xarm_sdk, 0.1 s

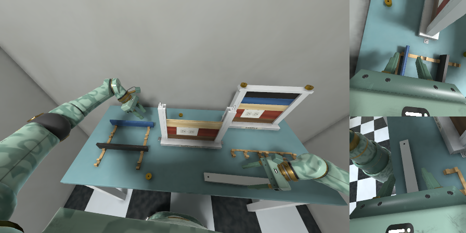R 327 -290 76, -2 71 -71, 100 3 0, 70. L 591 255 127, 2 -50 -86, -100 -5 0, 45. Base. Camera 141 9 624, 67 8 -74, 12 -99 0
right.set_servo_cartesian([326.8, -289.6, 75.5, -179.7, -44.9, 91.4])
right.set_gripper_position(543)
left.set_servo_cartesian([591.1, 254.8, 127.4, 180.0, -30.2, -87.4])
left.set_gripper_position(351)
base.move(0.0, 0.0, 0.0)

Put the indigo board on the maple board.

right.set_servo_cartesian([326.7, -289.8, 75.5, -179.7, -44.9, 91.4])
left.set_servo_cartesian([591.5, 254.7, 97.9, 180.2, -30.0, -87.3])
